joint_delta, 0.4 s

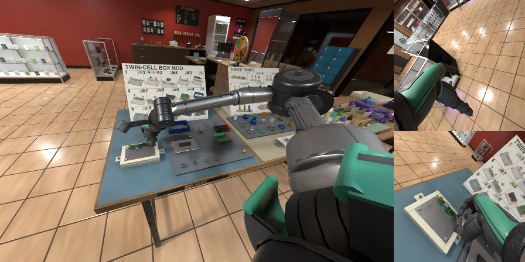R joints 121 58 -120 118 56 -59 75, 535 -195 37, 6 1 -100, 100 -4 6, 0, tips 18 36 106, 19 56 108, 6 44 73, -10 40 65, -22 40 59. L joints 109 68 -61 106 69 -112 58, 477 359 298, 0 0 -100, -85 -53 0, 96, tips 15 12 123, 21 -106 124, 4 -106 125, -13 -107 122, -28 -104 102. Torso joints 233. Base. Head -40 30. Camera 130 -59 400, 59 -56 -59, -64 -76 9

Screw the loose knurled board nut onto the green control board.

R499500499501499500502504t498497499i501505499m500500500r500500500l500500500 B500500500
